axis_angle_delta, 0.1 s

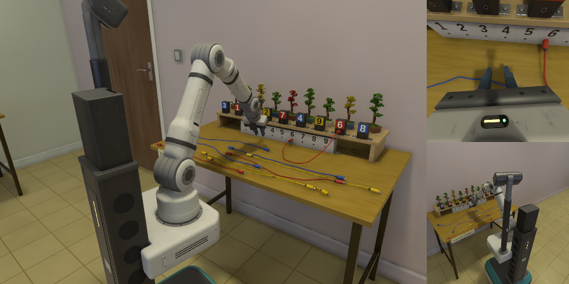R 670 185 70, 54 19 -82, 34 -94 1, 26. Base. Camera -370 -766 568, 57 74 -36, 78 -63 -4

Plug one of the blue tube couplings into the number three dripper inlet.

position: -2.1 5.7 0.2; rotation: 0.03 0.14 0.99 3.5
base: 0.0 0.0 0.0
